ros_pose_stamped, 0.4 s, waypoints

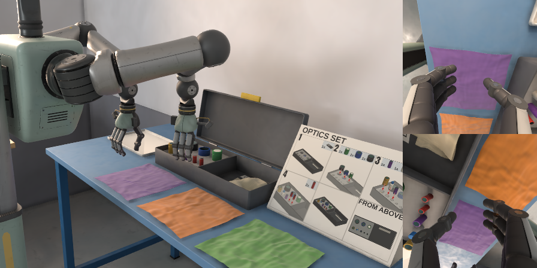R 498 -168 137, 0 0 -100, -87 -49 0, 51, tips 0 -35 145, 23 33 147, 0 33 146, -23 33 147. L 415 73 107, -2 0 -100, 100 -6 -2, 51, tips 0 35 145, 23 -34 147, 0 -34 147, -23 -34 147. Base. Camera -431 -1202 647, 66 69 -30, 72 -69 2
right_pose: {position: {x: 0.4979, y: -0.1679, z: 0.1366}, orientation: {x: 0.862, y: -0.507, z: -0.002, w: 0.002}}
right_gripper: {position: 0.0509}
right_thumb: {thumb_x: 0.0000, thumb_y: -0.0352, thumb_z: 0.1449}
right_index: {index_x: 0.0230, index_y: 0.0333, index_z: 0.1467}
right_middle: {middle_x: 0.0000, middle_y: 0.0333, middle_z: 0.1464}
right_ring: {ring_x: -0.0230, ring_y: 0.0333, ring_z: 0.1467}
left_pose: {position: {x: 0.4151, y: 0.0732, z: 0.1065}, orientation: {x: -0.726, y: -0.687, z: 0.007, w: 0.005}}
left_gripper: {position: 0.0512}
left_thumb: {thumb_x: 0.0000, thumb_y: 0.0353, thumb_z: 0.1449}
left_index: {index_x: 0.0230, index_y: -0.0337, index_z: 0.1466}
left_middle: {middle_x: 0.0000, middle_y: -0.0337, middle_z: 0.1467}
left_ring: {ring_x: -0.0230, ring_y: -0.0341, ring_z: 0.1467}
base: {forward: 0.0000, left: 0.0000, turn_left: 0.000}

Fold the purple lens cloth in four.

right_pose: {position: {x: 0.4493, y: -0.1227, z: 0.1236}, orientation: {x: 0.783, y: -0.622, z: -0.005, w: 0.005}}
right_gripper: {position: 0.0516}
right_thumb: {thumb_x: 0.0000, thumb_y: -0.0360, thumb_z: 0.1449}
right_index: {index_x: 0.0230, index_y: 0.0338, index_z: 0.1468}
right_middle: {middle_x: 0.0000, middle_y: 0.0338, middle_z: 0.1465}
right_ring: {ring_x: -0.0230, ring_y: 0.0338, ring_z: 0.1467}
left_pose: {position: {x: 0.4145, y: 0.0712, z: 0.0918}, orientation: {x: -0.726, y: -0.687, z: 0.010, w: 0.008}}
left_gripper: {position: 0.0525}
left_thumb: {thumb_x: 0.0000, thumb_y: 0.0358, thumb_z: 0.1449}
left_index: {index_x: 0.0230, index_y: -0.0330, index_z: 0.1465}
left_middle: {middle_x: 0.0000, middle_y: -0.0339, middle_z: 0.1467}
left_ring: {ring_x: -0.0230, ring_y: -0.0333, ring_z: 0.1466}
